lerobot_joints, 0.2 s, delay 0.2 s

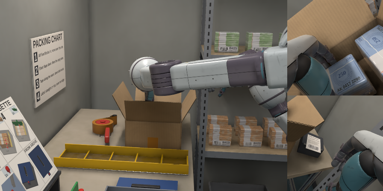R joints 6 21 41 139 21 -92 9, 439 -552 206, 20 -13 -97, 85 -47 24, 40, tips 21 28 153, 30 88 155, 6 88 154. L joints 90 -6 -91 54 92 -47 -20, 739 -359 119, 0 0 -100, -25 97 0, 76, tips 22 -9 153, 30 -105 155, 6 -105 155. Torso joints 542. Base. Camera 107 1297 660, 36 -90 -25, -93 -37 1
{"right_j1.pos": 6.3, "right_j2.pos": 20.5, "right_j3.pos": 40.6, "right_j4.pos": 138.5, "right_j5.pos": 21.0, "right_j6.pos": -92.4, "right_j7.pos": 9.1, "right_grip.pos": 34, "right_thumb_x.pos": 21.4, "right_thumb_y.pos": 27.9, "right_thumb_z.pos": 153.2, "right_index_x.pos": 29.7, "right_index_y.pos": 88.4, "right_index_z.pos": 154.9, "right_middle_x.pos": 5.9, "right_middle_y.pos": 88.5, "right_middle_z.pos": 154.5, "left_j1.pos": 90.5, "left_j2.pos": -6.5, "left_j3.pos": -91.3, "left_j4.pos": 53.5, "left_j5.pos": 92.0, "left_j6.pos": -47.4, "left_j7.pos": -20.1, "left_grip.pos": 64, "left_thumb_x.pos": 22.1, "left_thumb_y.pos": -8.7, "left_thumb_z.pos": 153.2, "left_index_x.pos": 29.9, "left_index_y.pos": -105.2, "left_index_z.pos": 154.6, "left_middle_x.pos": 5.5, "left_middle_y.pos": -105.2, "left_middle_z.pos": 154.7, "t1.pos": 542.1, "forward.pos": 0.0, "left.pos": 0.0, "turn_left.pos": 0.0}

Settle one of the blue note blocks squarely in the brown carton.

{"right_j1.pos": 6.3, "right_j2.pos": 20.5, "right_j3.pos": 40.7, "right_j4.pos": 138.5, "right_j5.pos": 21.0, "right_j6.pos": -92.4, "right_j7.pos": 9.1, "right_grip.pos": 34, "right_thumb_x.pos": 21.4, "right_thumb_y.pos": 28.0, "right_thumb_z.pos": 153.2, "right_index_x.pos": 29.7, "right_index_y.pos": 87.7, "right_index_z.pos": 155.0, "right_middle_x.pos": 5.9, "right_middle_y.pos": 88.5, "right_middle_z.pos": 154.5, "left_j1.pos": 90.6, "left_j2.pos": -6.5, "left_j3.pos": -91.4, "left_j4.pos": 53.5, "left_j5.pos": 91.9, "left_j6.pos": -47.5, "left_j7.pos": -19.9, "left_grip.pos": 72, "left_thumb_x.pos": 22.1, "left_thumb_y.pos": -4.6, "left_thumb_z.pos": 153.2, "left_index_x.pos": 30.0, "left_index_y.pos": -109.5, "left_index_z.pos": 154.7, "left_middle_x.pos": 5.5, "left_middle_y.pos": -110.6, "left_middle_z.pos": 154.7, "t1.pos": 541.7, "forward.pos": 0.0, "left.pos": 0.0, "turn_left.pos": 0.0}
